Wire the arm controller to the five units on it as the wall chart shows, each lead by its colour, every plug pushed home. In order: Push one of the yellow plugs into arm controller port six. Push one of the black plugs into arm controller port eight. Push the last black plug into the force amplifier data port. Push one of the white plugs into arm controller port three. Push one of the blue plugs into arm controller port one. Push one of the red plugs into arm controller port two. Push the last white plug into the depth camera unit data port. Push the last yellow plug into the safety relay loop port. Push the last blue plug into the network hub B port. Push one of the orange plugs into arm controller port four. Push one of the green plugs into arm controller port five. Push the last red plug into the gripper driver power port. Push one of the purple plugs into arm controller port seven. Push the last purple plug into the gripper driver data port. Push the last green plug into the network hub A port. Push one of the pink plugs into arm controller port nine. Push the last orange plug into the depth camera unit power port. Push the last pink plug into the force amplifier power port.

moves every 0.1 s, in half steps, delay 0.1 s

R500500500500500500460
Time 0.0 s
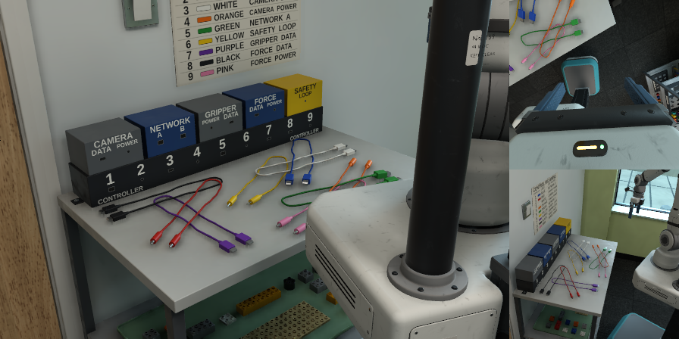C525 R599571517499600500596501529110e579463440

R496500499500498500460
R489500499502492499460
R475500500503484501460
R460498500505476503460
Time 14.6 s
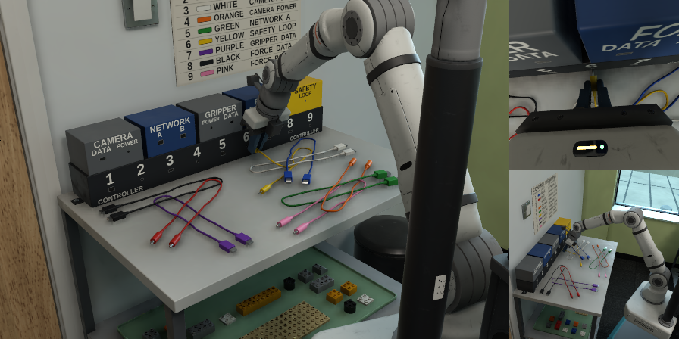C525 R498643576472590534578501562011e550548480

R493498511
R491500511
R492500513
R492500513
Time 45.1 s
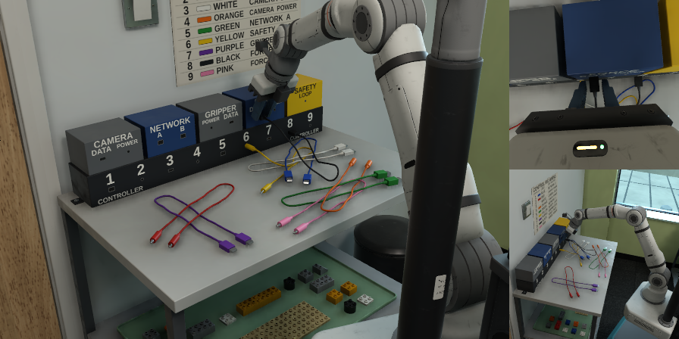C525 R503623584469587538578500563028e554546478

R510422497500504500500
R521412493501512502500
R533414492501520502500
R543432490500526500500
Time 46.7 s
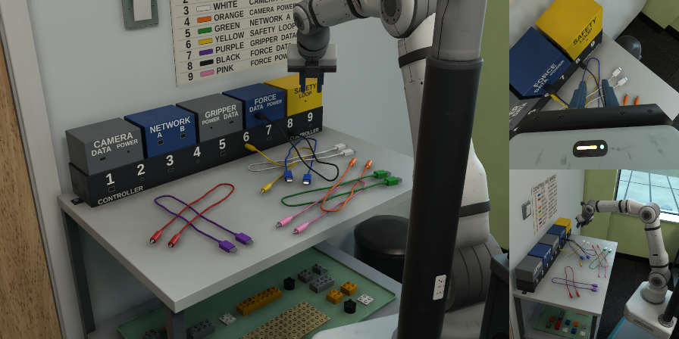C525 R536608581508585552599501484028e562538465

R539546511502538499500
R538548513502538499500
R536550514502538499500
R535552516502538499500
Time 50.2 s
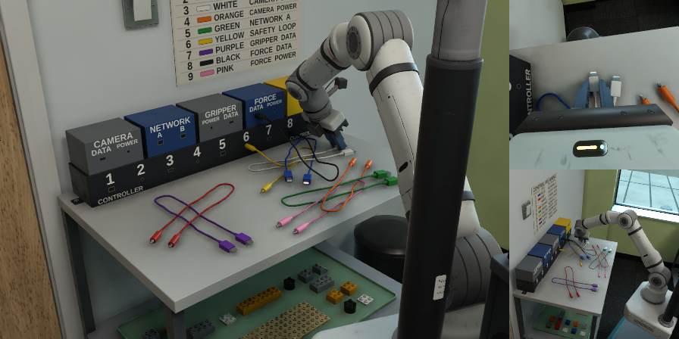C525 R555648591544584532559499420017e554557493

R517458514501498497500
R535450525501496497500
R548434533500492500500
R551420534500488500500
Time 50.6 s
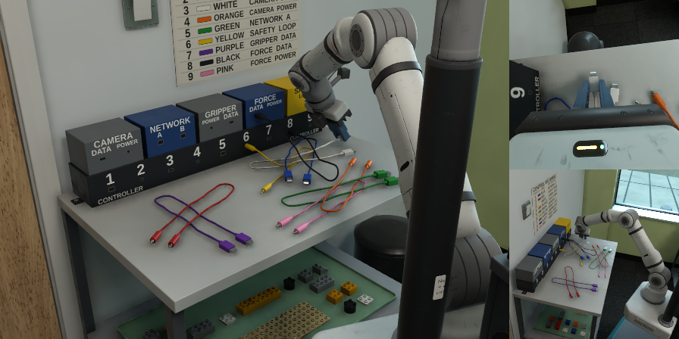C525 R558641594544584533561499420017e556556492

R542406526500484500500
R529396518502480499500
R518388509502476499500
R511388503500476500500
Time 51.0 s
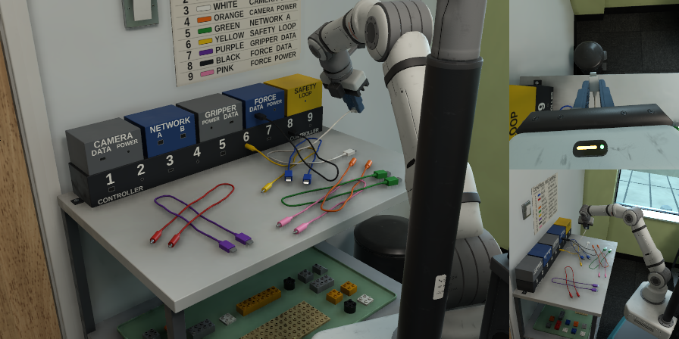C525 R567622600540584537569499428017e562552488

R506390498500476500500
R500390494500478500500
R494390487500480500500
R488396483500484500500
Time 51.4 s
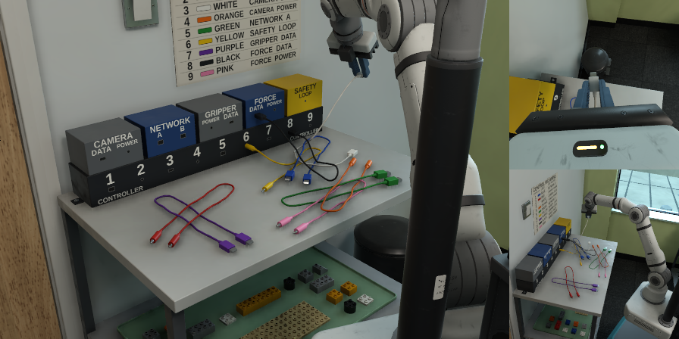C525 R568599600533584544581500441017e565546482

R483410480500488500500
R481428479
R484450484500496500500
R489470491
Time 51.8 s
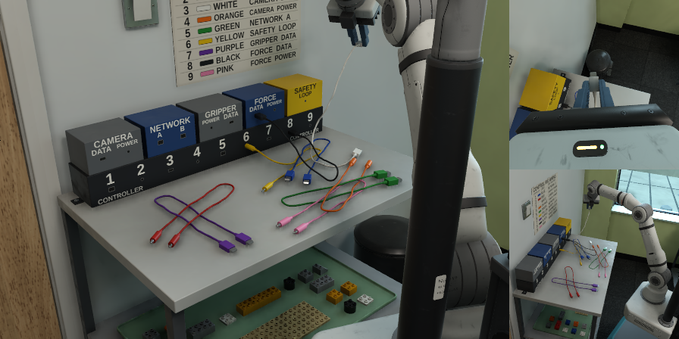C525 R565580596528584547586500448017e566544477

R495486497
R497496499
hold
hold
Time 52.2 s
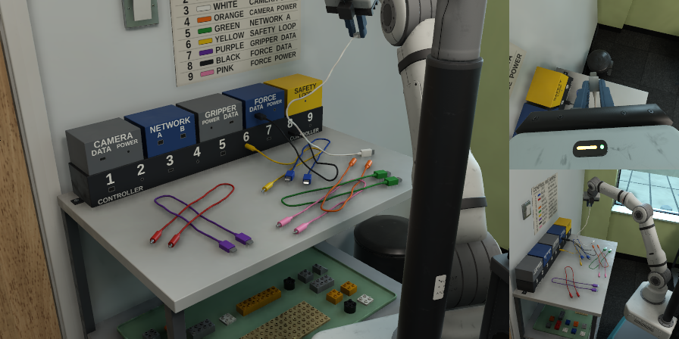C525 R563576595528584547586500449017e565543476

hold
hold
hold
R500488500
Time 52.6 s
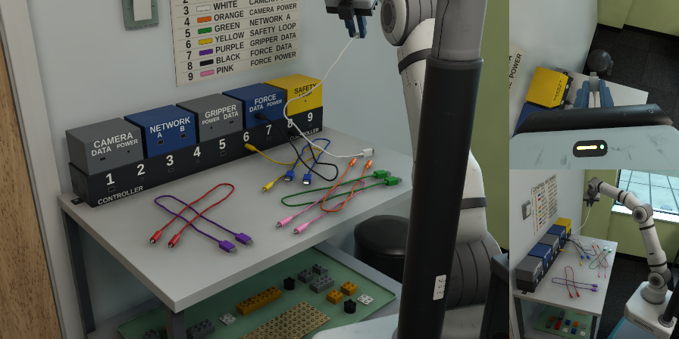C525 R563576595528584547586500449017e565543476

R496474499
R479468494
R457470484500498500500
R431476474500494500500
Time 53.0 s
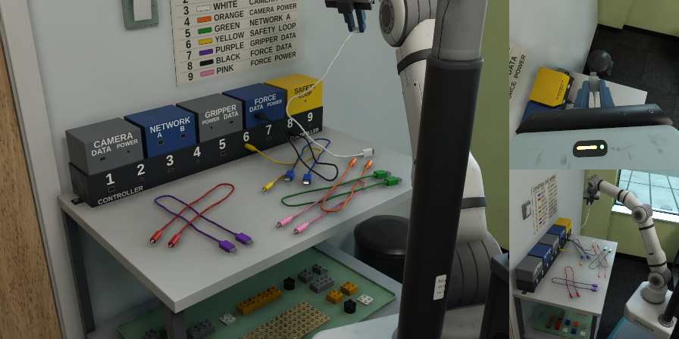C525 R562572594528584547586500449017e564544477

R409484466500488500500
R397494459500484500500
R395500454500480500500
R398504451500474500500
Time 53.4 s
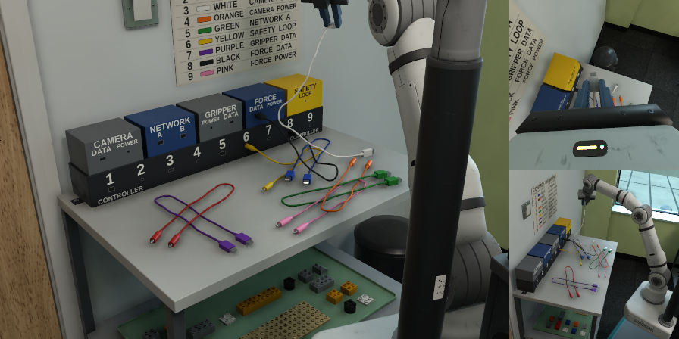C525 R544569588524583549590500456017e559542473

R399506448500470500500
R402512443499466503500
R403518441499464503500
R410524441500462500500
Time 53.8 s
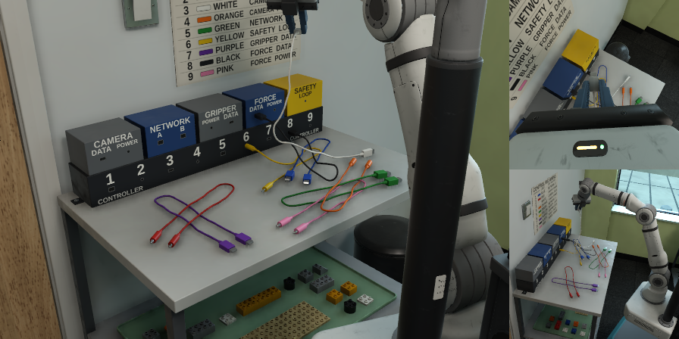C525 R523570577514583553597500475017e556538463

R412532442500462500500
R416540441498462501500
R419546444499462503500
R422554447498460501500
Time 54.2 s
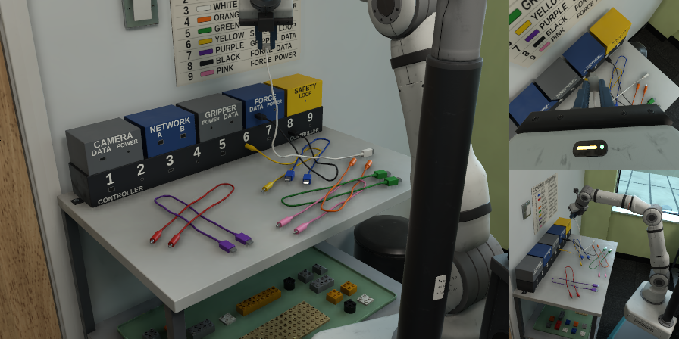C525 R504577564499583555600500502017e556535454

R426560446498460501500
R427566448500462500500
R429572449501464502500
R432580452499464503500
